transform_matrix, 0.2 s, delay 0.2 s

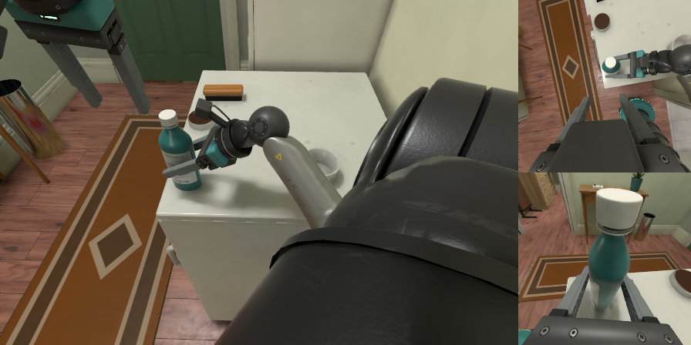R 434 -275 70, 76 36 -54, 43 -90 0, 52. L 394 -199 275, 19 -17 -97, -86 -50 -8, 56. Camera 57 -63 484, 40 -53 -75, -80 -60 0
right matrix: 0.484 0.431 0.762 0.434 0.231 -0.902 0.364 -0.275 0.844 0.000 -0.536 0.070; gripper: 0.052
left matrix: 0.466 -0.865 0.186 0.394 -0.852 -0.496 -0.167 -0.199 0.237 -0.080 -0.968 0.275; gripper: 0.056

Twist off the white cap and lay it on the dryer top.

right matrix: 0.483 0.431 0.762 0.435 0.233 -0.902 0.363 -0.275 0.844 0.002 -0.536 0.070; gripper: 0.037
left matrix: 0.467 -0.865 0.185 0.394 -0.852 -0.496 -0.167 -0.199 0.237 -0.080 -0.968 0.275
